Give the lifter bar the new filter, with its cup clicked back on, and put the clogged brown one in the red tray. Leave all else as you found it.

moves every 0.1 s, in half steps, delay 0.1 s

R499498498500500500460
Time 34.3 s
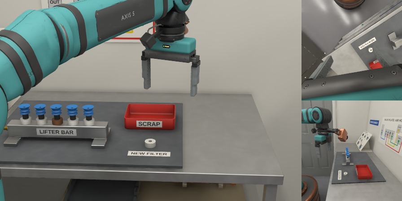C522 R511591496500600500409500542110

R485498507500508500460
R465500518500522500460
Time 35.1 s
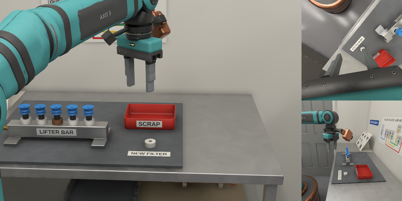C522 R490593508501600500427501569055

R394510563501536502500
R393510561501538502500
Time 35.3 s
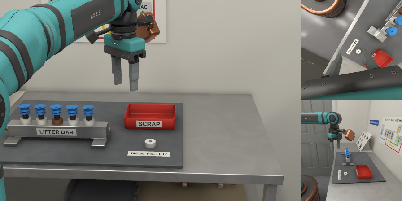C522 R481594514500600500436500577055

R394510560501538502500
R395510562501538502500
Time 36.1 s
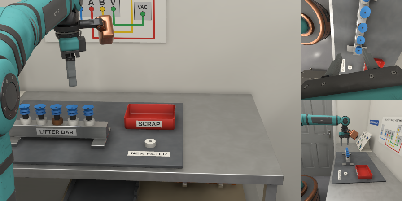C522 R442599537501600500479500598055

R435544537501538502500
R459548523501538502500
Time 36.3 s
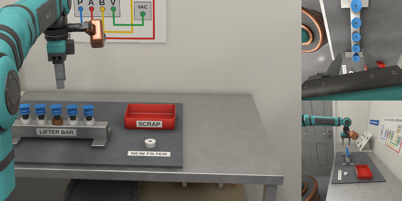C522 R433604543501600500494500600055

R481536508501528502500
R496518501501516502500
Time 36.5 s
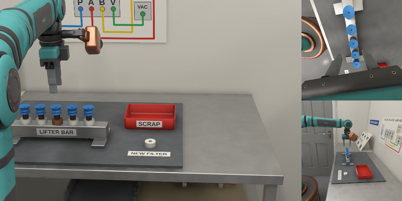C522 R431608544500600500503500600055

hold
hold
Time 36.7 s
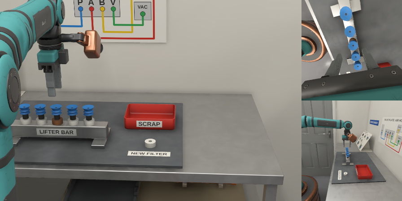C522 R430609544500600500507500600055

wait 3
R500496497
R502494496
hold
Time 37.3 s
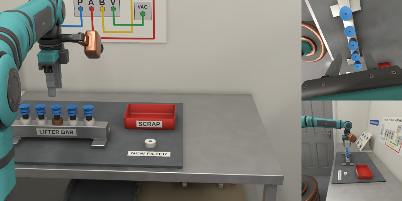C522 R430609544500600500507500600055

hold
hold
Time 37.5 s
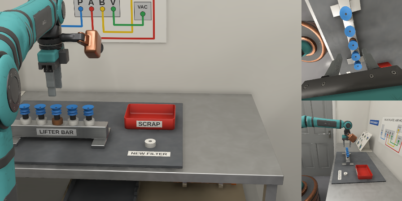C522 R431609544500600500507500600055

R498522501
R497550505
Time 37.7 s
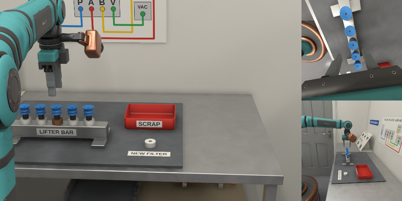C522 R431609544500600500507500600055

R495578507
R497586505500502500500
